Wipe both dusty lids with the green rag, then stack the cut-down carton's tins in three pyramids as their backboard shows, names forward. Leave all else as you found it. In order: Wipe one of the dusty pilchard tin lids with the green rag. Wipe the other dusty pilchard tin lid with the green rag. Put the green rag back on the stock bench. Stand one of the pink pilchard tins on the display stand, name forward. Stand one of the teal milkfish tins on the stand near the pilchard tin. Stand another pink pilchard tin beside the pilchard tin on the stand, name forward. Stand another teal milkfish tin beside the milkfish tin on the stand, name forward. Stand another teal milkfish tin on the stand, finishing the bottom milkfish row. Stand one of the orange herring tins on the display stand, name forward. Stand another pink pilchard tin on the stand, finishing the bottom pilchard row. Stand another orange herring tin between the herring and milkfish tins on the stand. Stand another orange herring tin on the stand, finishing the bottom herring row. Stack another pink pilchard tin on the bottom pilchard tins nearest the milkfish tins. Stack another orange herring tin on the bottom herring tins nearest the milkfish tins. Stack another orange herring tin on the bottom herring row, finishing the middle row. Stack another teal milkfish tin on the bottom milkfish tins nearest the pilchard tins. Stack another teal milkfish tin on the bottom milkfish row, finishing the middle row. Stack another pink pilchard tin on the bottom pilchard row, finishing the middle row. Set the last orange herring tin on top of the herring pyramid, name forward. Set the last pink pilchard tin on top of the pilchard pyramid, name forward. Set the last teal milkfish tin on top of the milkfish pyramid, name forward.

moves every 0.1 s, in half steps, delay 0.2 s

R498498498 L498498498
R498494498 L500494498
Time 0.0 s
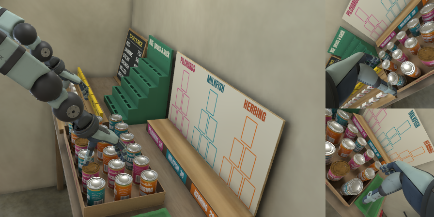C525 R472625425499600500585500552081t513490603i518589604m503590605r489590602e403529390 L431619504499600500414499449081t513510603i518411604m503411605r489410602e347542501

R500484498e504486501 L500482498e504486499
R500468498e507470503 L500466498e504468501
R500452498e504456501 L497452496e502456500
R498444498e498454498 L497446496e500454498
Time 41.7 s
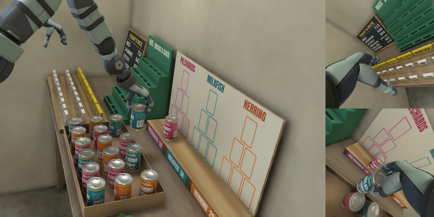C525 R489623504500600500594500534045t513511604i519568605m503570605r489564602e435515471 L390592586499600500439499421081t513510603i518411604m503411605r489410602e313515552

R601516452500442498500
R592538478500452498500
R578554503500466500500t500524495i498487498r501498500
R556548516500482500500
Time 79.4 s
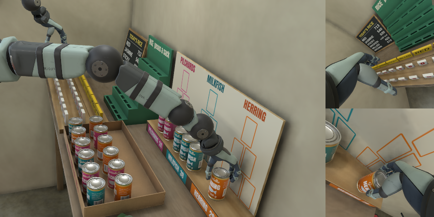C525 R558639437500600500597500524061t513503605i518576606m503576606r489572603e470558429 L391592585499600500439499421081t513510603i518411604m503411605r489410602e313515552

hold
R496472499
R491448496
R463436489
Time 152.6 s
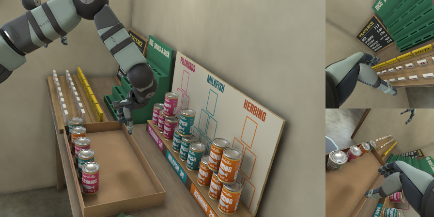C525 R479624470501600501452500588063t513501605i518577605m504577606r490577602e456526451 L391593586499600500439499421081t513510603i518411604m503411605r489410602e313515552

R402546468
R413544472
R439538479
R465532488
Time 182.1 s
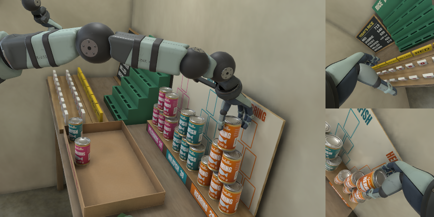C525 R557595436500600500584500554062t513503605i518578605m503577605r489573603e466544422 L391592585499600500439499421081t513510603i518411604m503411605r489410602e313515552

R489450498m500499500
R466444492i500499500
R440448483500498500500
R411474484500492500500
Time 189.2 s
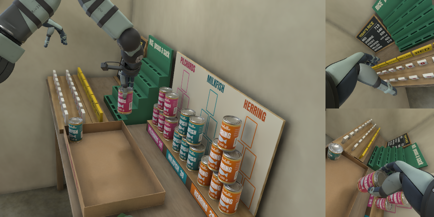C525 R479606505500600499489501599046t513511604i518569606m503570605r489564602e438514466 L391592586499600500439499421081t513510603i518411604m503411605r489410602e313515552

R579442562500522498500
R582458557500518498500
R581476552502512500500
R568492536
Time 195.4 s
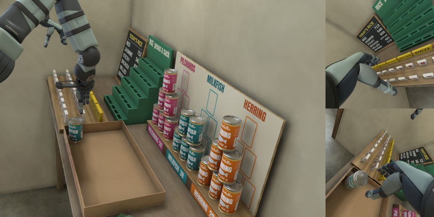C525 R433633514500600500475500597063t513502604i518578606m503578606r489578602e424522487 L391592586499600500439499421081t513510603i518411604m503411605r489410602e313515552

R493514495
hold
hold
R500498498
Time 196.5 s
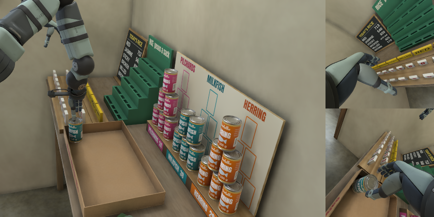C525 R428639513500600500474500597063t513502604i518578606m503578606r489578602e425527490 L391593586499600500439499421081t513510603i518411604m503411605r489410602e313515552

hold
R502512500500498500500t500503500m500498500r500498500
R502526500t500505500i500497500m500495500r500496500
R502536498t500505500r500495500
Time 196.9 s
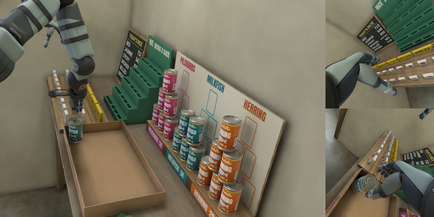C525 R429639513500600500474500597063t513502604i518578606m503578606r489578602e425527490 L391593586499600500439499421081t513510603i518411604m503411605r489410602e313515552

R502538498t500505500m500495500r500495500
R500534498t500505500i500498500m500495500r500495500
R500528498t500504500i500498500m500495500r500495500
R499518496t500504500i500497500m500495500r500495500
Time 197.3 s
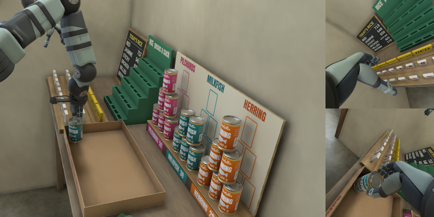C525 R429646514500600500474500596054t513507604i518575606m503573606r489573602e429533492 L391593586499600500439499421081t513510603i518411604m503411605r489410602e313515552

Rt500499500m500500499r500495500
Ri500497500r500495500
Rr500495500
Ri500497499r500495500
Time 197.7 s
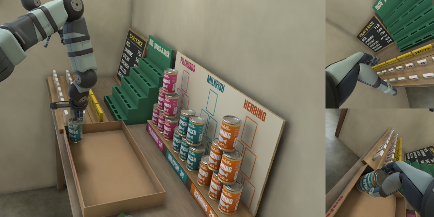C525 R429650514500600500474500596050t513509605i518572606m503570606r489567602e431537493 L391592586499600500439499421081t513510603i518411604m503411605r489410602e313515552

Rt500505500i500500499r500503500
Rt501514499i499495500m500496500
R500498498500500502500t501523497i499490500m500494500
Rt501522496i499488499m501493499
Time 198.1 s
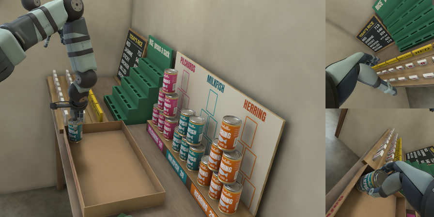C525 R429650514500600500474500596050t513508604i518571605m503571605r489562602e431537493 L391593586499600500439499421081t513510603i518411604m503411605r489410602e313515552

Rt501522495i500485498m501490498
Rr500498500
hold
Rt501522496m500491499
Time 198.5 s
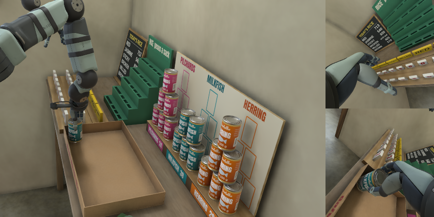C525 R429650513499600500474500596046t513512605i518571605m503570605r489566602e431537493 L391592586499600500439499421081t513510603i518411604m503411605r489410602e313515552

R500494498
R500474498
R502450498
R509420492500502500500
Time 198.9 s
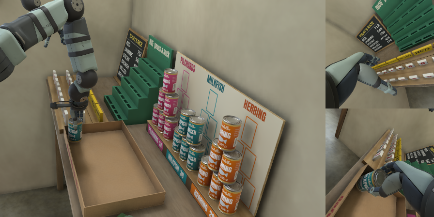C525 R429649514499600500474500596046t513511604i518570605m503570605r489565602e431537492 L391593586499600500439499421081t513510603i518411604m503411605r489410602e313515552

R524402485500506500500
R552410474500510500500
R580430462500512500500e516456448
R596446457500516500500
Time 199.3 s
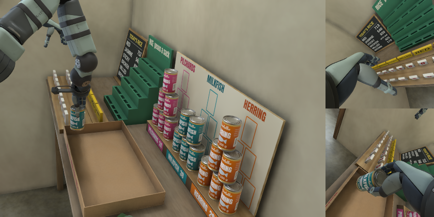C525 R433633512500600500476500597046t513511605i518570605m503570605r489565602e426524487 L391592586499600500439499421081t513510603i518411604m503411605r489410602e313515552

R602450456500518500500
R599450454500518500500
R597448453500518500500
R595450453500520500500
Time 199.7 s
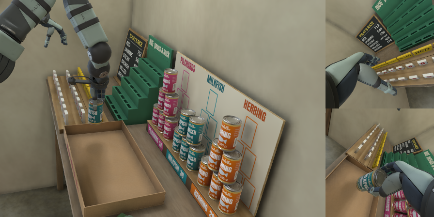C525 R453621504499600500488500599046t513511605i518570605m503570605r489565602e431515475 L391593586499600500439499421081t513510603i518411604m503411605r489410602e313515552

R597450455500520498500
R598450457500520498500
R598448457500518500500
R597448455500518500500
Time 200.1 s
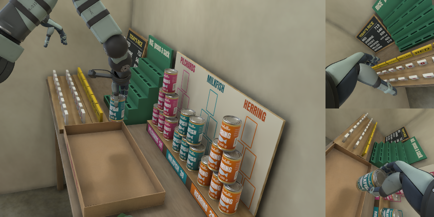C525 R474611494500600500502500600046t513511605i518570605m503569605r489565602e437511463 L391592585499600500439499421081t513510603i518411604m503411605r489410602e313515552

R597450455500520498500
R597450455500520498500
R596450457500518498500
R598450459500516500500
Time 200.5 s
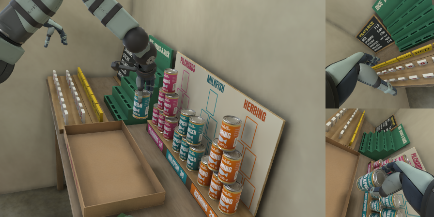C525 R496601485500600500516500599046t513511605i518570605m503569605r489565602e443511453 L391592585499600500439499421081t513510603i518411604m503411605r489410602e313515552

R597454465502516500500
R599468483
R594484502500506498500
R574494512
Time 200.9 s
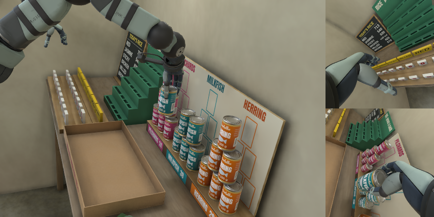C525 R517592477499600500527500596046t513511605i518570605m503569605r489565602e451516442 L391592585499600500439499421081t513510603i518411604m503411605r489410602e313515552

R548498515
R523496512
R505496505
R496494501
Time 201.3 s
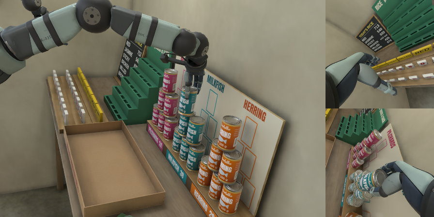C525 R532592480499600500529500596046t513511605i518570605m503569605r489565602e461530437 L391593586499600500439499421081t513510603i518411604m503411605r489410602e313515552

hold
hold
hold
hold
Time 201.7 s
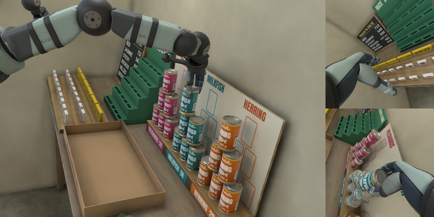C525 R532591480500600500529500596046t513511605i518570605m503569605r489565602e462532437 L391592585499600500439499421081t513510603i518411604m503411605r489410602e313515552

hold
hold
R490494502
hold
hold
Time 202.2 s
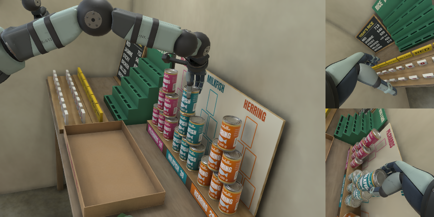C525 R532591480500600500529500596046t513511605i518570605m503569605r489565602e462532437 L391592585499600500439499421081t513510603i518411604m503411605r489410602e313515552

hold
R507500507
R517502513
R519506515
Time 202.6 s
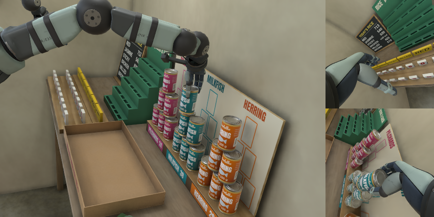C525 R532591480500600500529500596046t513511605i518570605m503569605r489565602e462532437 L391592585499600500439499421081t513510603i518411604m503411605r489410602e313515552

R514508511
R507510505
R498510500
hold
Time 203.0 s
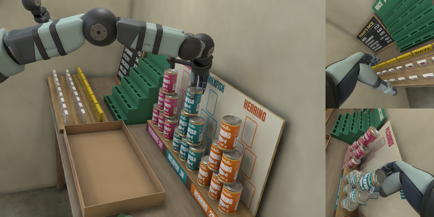C525 R536593483500600500529500596046t513511605i518570605m503569605r489565602e465539438 L391592585499600500439499421081t513510603i518411604m503411605r489410602e313515552

hold
R496498499
hold
R496498499
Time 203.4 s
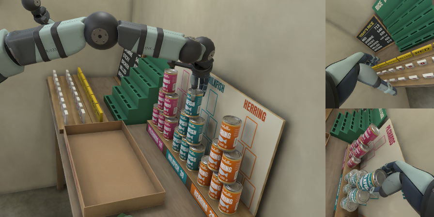C525 R537595483500600500529500596046t513511605i518570605m503569605r489565602e466541438 L391592585499600500439499421081t513510603i518411604m503411605r489410602e313515552

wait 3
R494498499
hold
R494498499498500500500
hold
R496498499
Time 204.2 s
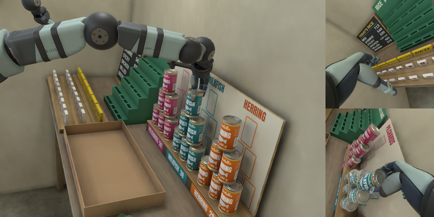C525 R537595483500600500529500596046t513511605i518570605m503569605r489565602e466541438 L391592585499600500439499421081t513510603i518411604m503411605r489410602e313515552

Rt501512499i499493500m500495499
R496496499t500501500i500500501m500499500
Rt500499500i500501500m500501500r500501500
hold
Ri500501500m500501500r500502500
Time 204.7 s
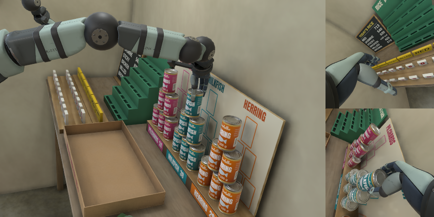C525 R537595483500600500529500596047t513510605i518571606m503569605r489565602e466541438 L391592585499600500439499421081t513510603i518411604m503411605r489410602e313515552

R494496499t500499500i500501500m500502500r500502500
Rt500496500i500505500m500505500r500506500
Rt500490500i500507500m500508500r500512500
Rt500493500m500506500r500510500
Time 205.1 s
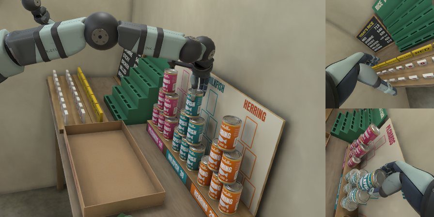C525 R537594483500600500529501596051t513509605i518572606m503571605r489566602e466541438 L391592585499600500439499421081t513510603i518411604m503411605r489410602e313515552

Ri500502500m501502500
R496484499i500499500
R496460499
R478444492
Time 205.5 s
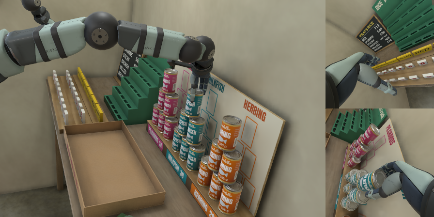C525 R537594483500600499529501596065t513501605i518579606m503578605r489577602e466541438 L391592585499600500439499421081t513510603i518411604m503411605r489410602e313515552

R451440481t500501500
R425454470
R407478463e433402523
R400500458e432420538
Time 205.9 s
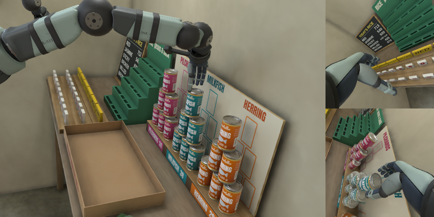C525 R531584481500600500529500596064t513501605i518578606m504578605r489577602e462532437 L391592585499600500439499421081t513510603i518411604m503411605r489410602e313515552

R400516454500502500500e437436541
R406524457
R421524462
R435520472500500502500
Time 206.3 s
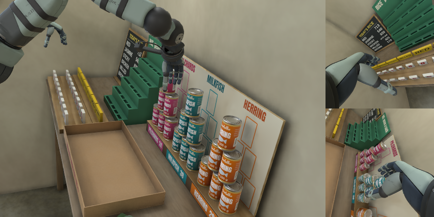C525 R511585472501600500529500596063t513501605i518578606m504578605r489578602e447513443 L391592586499600500439499421081t513510603i518411604m503411605r489410602e313515552

R449518477
R462512483
R480506492
hold
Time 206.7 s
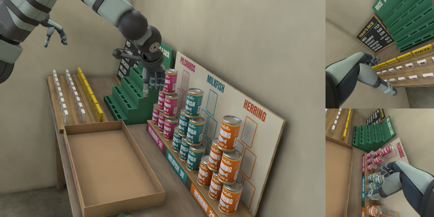C525 R499589466501600500530500595063t513501605i518578606m504578605r489578602e439507447 L391592585499600500439499421081t513510603i518411604m503411605r489410602e313515552

hold
hold
R496498499
hold
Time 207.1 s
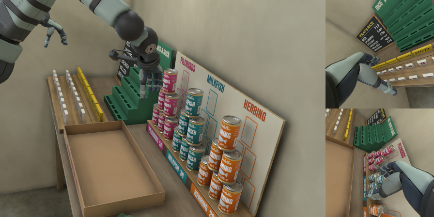C525 R497589466500600500529500596063t513501605i518578606m504578605r489578602e439507447 L391592586499600500439499421081t513510603i518411604m503411605r489410602e313515552

hold
hold
hold
hold
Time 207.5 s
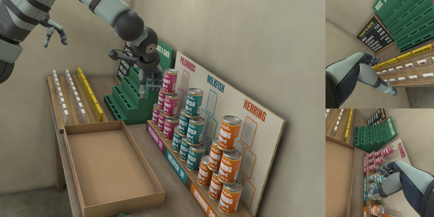C525 R497589466500600500529500596063t513501605i518578606m504578605r489578602e438507447 L391592585499600500439499421081t513510603i518411604m503411605r489410602e313515552

hold
hold
hold
hold
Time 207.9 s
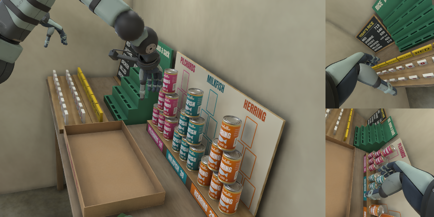C525 R497589466500600500529500596063t513501605i518578606m504578605r489578602e438507447 L391592586499600500439499421081t513510603i518411604m503411605r489410602e313515552

hold
hold
hold
hold
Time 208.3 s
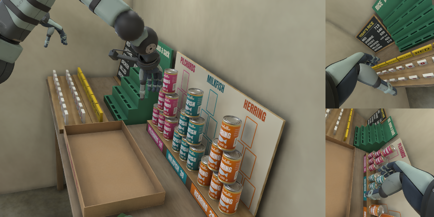C525 R497589466500600500529500596063t513501605i518578606m504578605r489578602e438507447 L391592585499600500439499421081t513510603i518411604m503411605r489410602e313515552

done
